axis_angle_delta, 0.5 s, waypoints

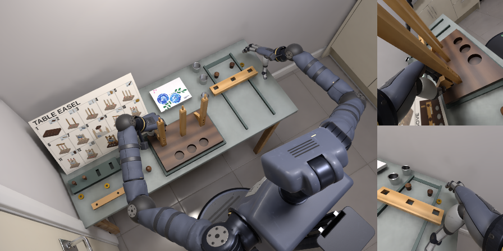R 530 -473 73, 8 40 -91, 98 -21 0, 96, tips 15 -36 106, 21 130 107, 4 130 108, -12 131 105, -31 125 84. L 564 77 87, -2 0 -100, 18 98 0, 7, tips 14 -36 124, 24 -57 126, 6 -58 125, -10 -42 56, -22 -42 51. Base. Camera 105 339 1405, 28 -27 -92, -67 -74 1

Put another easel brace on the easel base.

right position: 0.0 0.0 0.0; thumb: -0.1 0.0 0.0; index: 0.0 0.0 0.0; middle: 0.0 0.0 0.0; ring: 0.0 0.0 0.0; little: 0.0 0.0 0.0
left position: -0.5 -0.5 -2.0; rotation: 0.56 0.21 0.80 0.5; gripper: 0.0; thumb: 0.3 -2.0 -0.8; index: -0.2 1.2 -0.4; middle: 0.0 0.9 -0.5; ring: 0.0 0.0 0.0; little: 0.0 0.0 0.0
